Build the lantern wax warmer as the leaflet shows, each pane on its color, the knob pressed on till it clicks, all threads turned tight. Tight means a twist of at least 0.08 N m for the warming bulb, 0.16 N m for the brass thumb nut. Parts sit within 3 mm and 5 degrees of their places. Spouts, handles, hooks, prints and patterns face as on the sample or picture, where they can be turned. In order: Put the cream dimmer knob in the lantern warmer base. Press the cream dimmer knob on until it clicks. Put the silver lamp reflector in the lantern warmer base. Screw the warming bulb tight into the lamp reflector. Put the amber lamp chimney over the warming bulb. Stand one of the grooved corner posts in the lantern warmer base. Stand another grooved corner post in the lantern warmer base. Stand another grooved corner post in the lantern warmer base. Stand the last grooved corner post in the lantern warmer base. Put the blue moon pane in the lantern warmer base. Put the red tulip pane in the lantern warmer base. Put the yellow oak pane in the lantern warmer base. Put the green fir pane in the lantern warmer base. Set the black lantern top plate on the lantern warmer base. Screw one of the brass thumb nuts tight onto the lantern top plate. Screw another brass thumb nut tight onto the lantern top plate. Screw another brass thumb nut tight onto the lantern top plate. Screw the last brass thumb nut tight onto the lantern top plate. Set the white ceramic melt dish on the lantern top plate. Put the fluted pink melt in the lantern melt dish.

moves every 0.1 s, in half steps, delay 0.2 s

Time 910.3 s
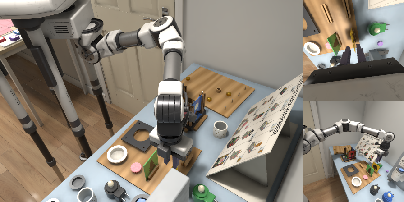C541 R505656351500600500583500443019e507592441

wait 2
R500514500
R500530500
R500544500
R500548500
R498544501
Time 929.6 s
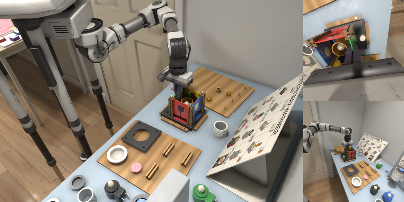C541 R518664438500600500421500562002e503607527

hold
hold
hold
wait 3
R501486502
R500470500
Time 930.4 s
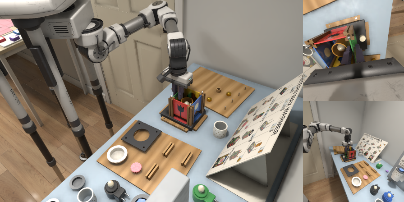C541 R517664438500600500421500562014e503607527

R500446500500502500500
R496432495500504500514
R486438488500516500500
R472458476500530500500
R454482462500550500500
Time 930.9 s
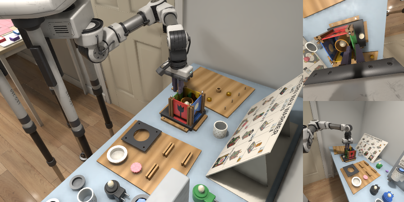C541 R517655438501600500422500563014e502602527

R440498450500564500500
R430518445500574500500
R428532442500576500500
R426546443500576500500
R428552442500576500500
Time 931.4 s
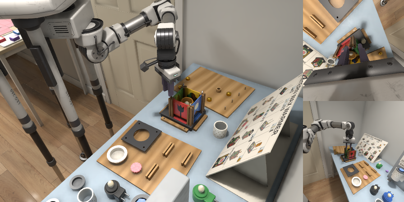C541 R505650427501600500458501591028e508601517

R428552442500576500500
R428552442500576500500
R433548445500570500500
R442546454500562500500
R457544467500546500500
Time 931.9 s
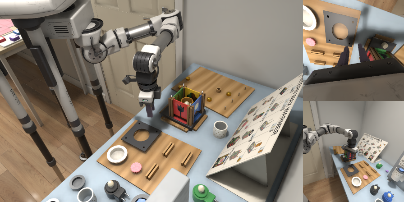C541 R487663412501600500524500597028e516609497

R471546479498528501500
R487540490498512501500
R496530495500504500500
R500516500
hold
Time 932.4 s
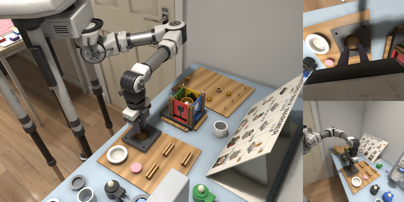C541 R477675404501600500557500582028e519615484

hold
hold
hold
R502508499
R502518499
R500530500498500501500
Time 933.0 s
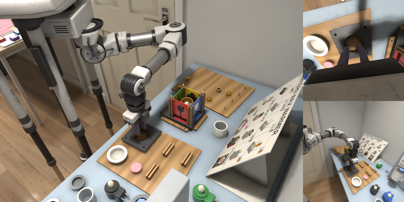C541 R477677404501600500557500582028e519615484

R500534500
R500530500
R500522500501498502527
R500512500
R500506500500500500500
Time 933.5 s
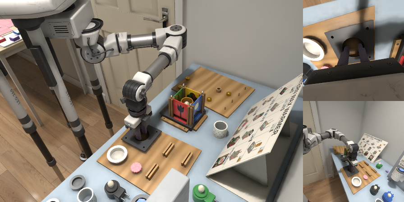C541 R477684404500600499557501582028e519619484

hold
R500502500
hold
hold
hold
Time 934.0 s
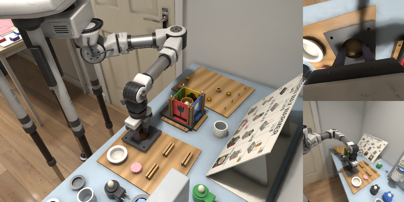C541 R477685404500600499557501582048e519620484

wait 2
R500486500e501502502
R503466500
R515440506
R531424511
R550416520500502500500
R567416525
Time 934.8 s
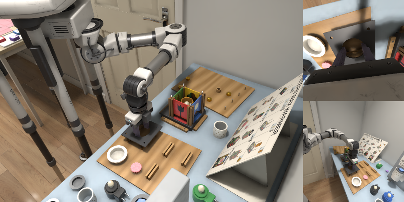C541 R478679404500600499557501582048e519618485

R577418529500502500500
R580422532500502500500
R587432535500504500500
R593442537502504499500
R599456541502504499500e481476547
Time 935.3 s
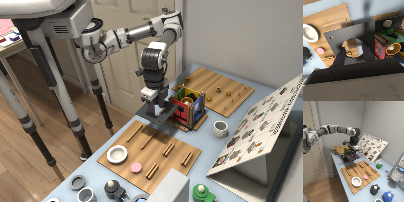C541 R495658411500600499558501581048e516609499

R601466541e478466544
R602472538500502500500e481472537
R595476536500502500500e488490527
R576492530
R554506522500502497500
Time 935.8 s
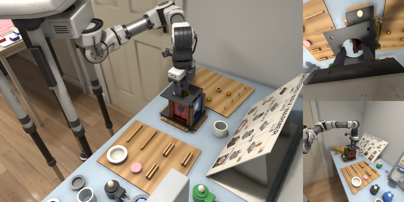C541 R520647422500600499561501580048e511602511

R528520511
R510524503
R500518500500500500500
hold
hold
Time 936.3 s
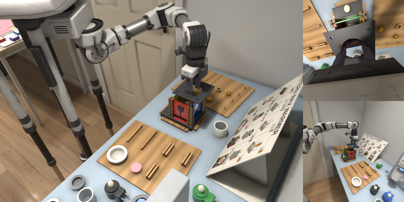C541 R532649427500600500562500579048e510605514

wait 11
R498500501
R492500506
R486502511
R478504517
R475508519
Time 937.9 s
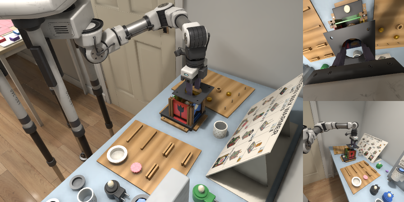C541 R531650427500600500562500579048e510605514

R480514517
R487520510
R495522504
R498520501
R500516500
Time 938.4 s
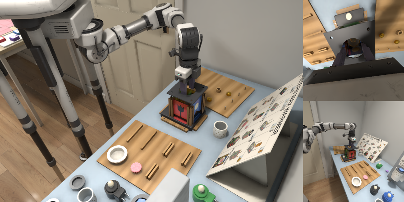C541 R526653431500600499562500579048e508607519

R500512500
hold
hold
hold
R500504500
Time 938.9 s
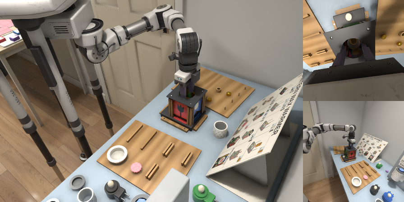C541 R526657431500600500562500579048e508609519

R500510500
R500512500
R500510500
hold
hold
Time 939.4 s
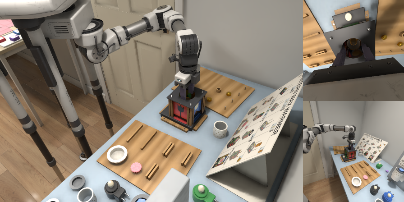C541 R526658431500600500562500579048e508610519

hold
R500500500500500500490
R500500500500500500490
R500500500500500500490
hold
R500500500500500500495
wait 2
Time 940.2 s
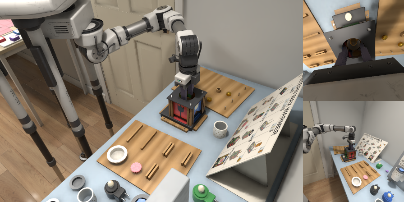C541 R526659431500600499562500579038e508610519

hold
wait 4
R500484500
R501470502500498500505
R506462505500484500500
R514466512500464500500
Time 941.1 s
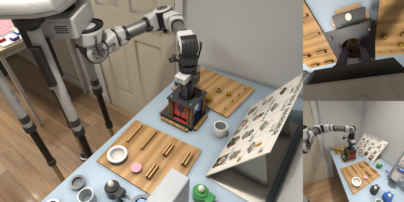C541 R526658431500600499562500579034e508610519

R522474516500442500500
R529486521500428500500
R531492524500420500500
R532492526500418500500
R531492524500418500500
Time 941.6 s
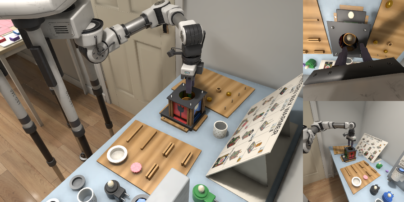C541 R529651433500600499536500593039e506604521

R533496523501418502500
R533502523501418502500
R533508523500418500500
R531518524500418500500
R531526524500418500500
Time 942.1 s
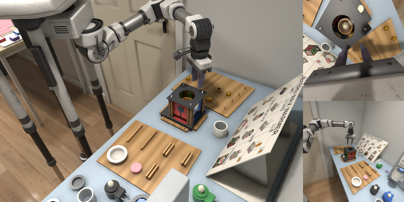C541 R538649441500600500458500591039e504599524

R531536524500420500500
R531542524500420500500
R531546524500418500500
R533546523500418500500
R533548523500418500500
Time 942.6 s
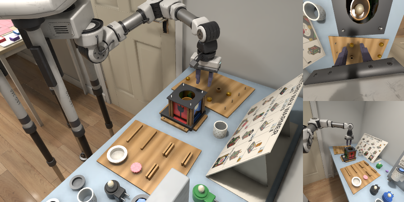C541 R546657447500600500409500541039e502599526

R530548523500422500500
R525550519502436499500
R517550512502454499500
R509544506500474500500
R504534502
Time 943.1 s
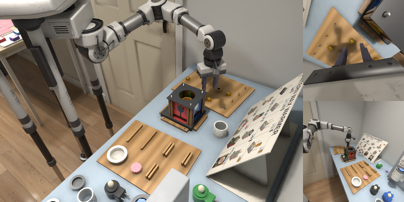C541 R553668452500600500402500478039e502602527

R500518500
R499506498
hold
hold
hold
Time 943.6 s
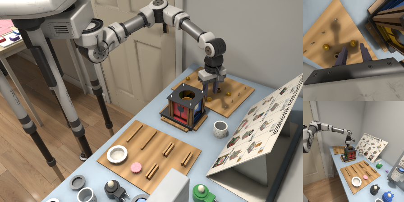C541 R555676454500600500407500463039e503605527

R500510500
R500522500
R500534500
R500540500
R500536500
R500526500
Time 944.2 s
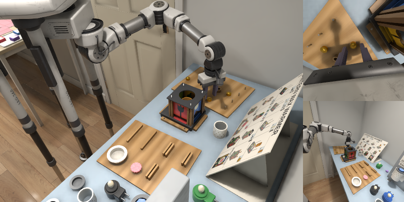C541 R555681454500600500407500463039e503607527

R500512500
hold
hold
R500500500500500500461
hold
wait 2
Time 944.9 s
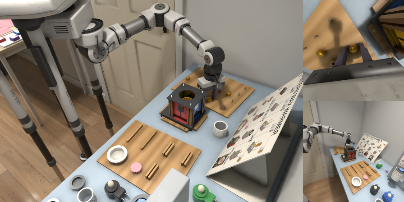C541 R555686454500600500407500463039e504610526

hold
hold
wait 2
R500486500
R500468500
R496442498500496500500
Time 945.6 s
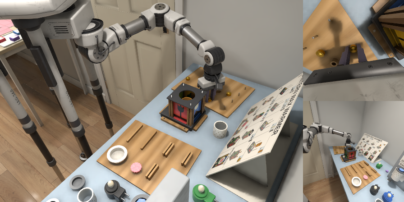C541 R555686454500600500407500463022e504610526

R489424496500488500500
R476414488500470500500
R463412481500452500500
R451414475500440500500
R444416472501432502500e484444495
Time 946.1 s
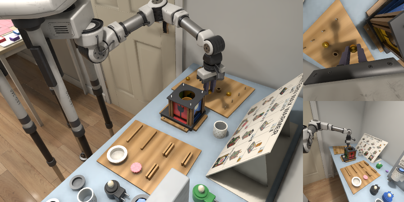C541 R553673453500600500409500458022e502601527

R440428470501428502500e489466496
R440442468501424502500e496486498
R439460469500424500500e505506496
R437470467500422500500e504496495
R437476467498422501500e502494493
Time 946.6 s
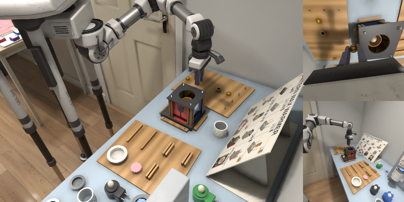C541 R539651445500600500452500412022e499591526

R437478467498422501500e503490488
R437480467501422502500e509500486
R439478469501422502500e510496483
R441480469500426500500e505486481
R447482473500432500500e508494481
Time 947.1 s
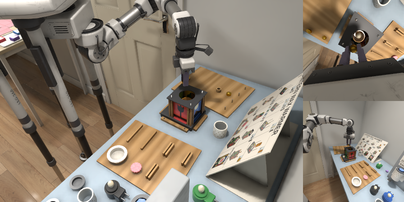C541 R524645437500600499512499401022e500589524

R459496479500448500500e511504484
R472510486498464501500
R485522494500482500500
R495524496
hold
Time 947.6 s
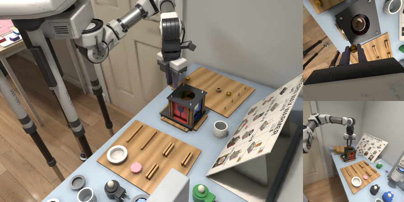C541 R511642430501600500563499422022e502588520

R500506500498500501500
hold
hold
hold
hold
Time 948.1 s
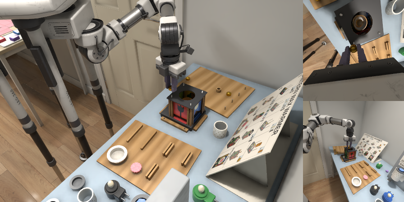C541 R510646429500600499567499426022e502589520

hold
R502510499
R502520499
R502526499
R500526500500496500500
R500520500500486500500
R500512500500474500500
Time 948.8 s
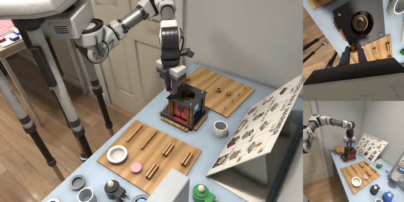C541 R510650429500600499567499426022e503591520

R500506500500468500500
R500506500500466500500
R500506500500466500500e498492497
R500504500500466500500
R500504500500466500500
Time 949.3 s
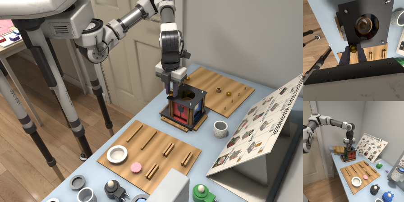C541 R511653429500600499583499444022e502589520

R500506500500470500500
R500510500500480500500
R500510500
R500508500500498500500
hold
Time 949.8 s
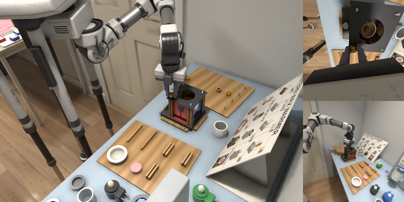C541 R510654429500600499594499466022e502587519

hold
R500504500500544500500
R500504500500590500500e514538502
R500504500500614500500
R500504500500614500500
R500504500502614499500
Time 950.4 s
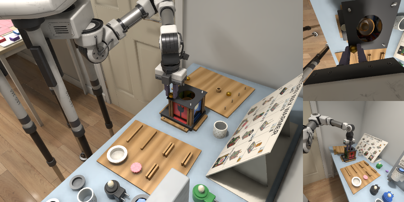C541 R510655429500600500581499441022e503590519

R500504500502616499500e514542499
R500504500500616500500
R500504500500616500500
R500504500500616500500
R500504500500616500500
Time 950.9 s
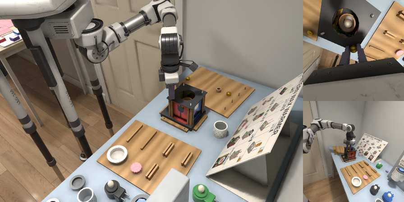C541 R510655429501600500504500400022e506600520

R500504500500616500500
R500502500500616500500e508536497
R500502500500616500500
R500502500500616500500e503514498
R500502500502616499500e500494500
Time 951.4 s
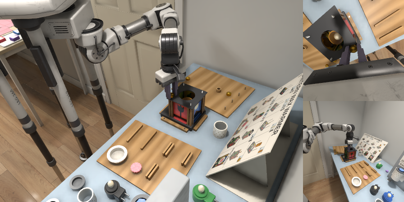C541 R510655429500600500413500451022e508608519

R500502500502614499500
R502502499500612500500
R502502499500614500500e498492501
R502502499500614500500
R502502499500614500500
